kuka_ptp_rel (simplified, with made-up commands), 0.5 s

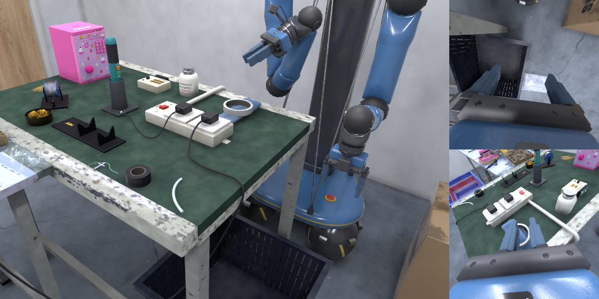R joints -49 11 144 -71 -114 -153, 421 -120 909, 72 -49 -49, -57 -82 -1, 24. L joints 3 2 111 0 -113 -3, 435 235 599, 0 0 -100, 0 100 0, 94. Torso joints 430. Camera 1307 390 1210, -71 -47 -52, -57 82 4

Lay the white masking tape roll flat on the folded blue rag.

END
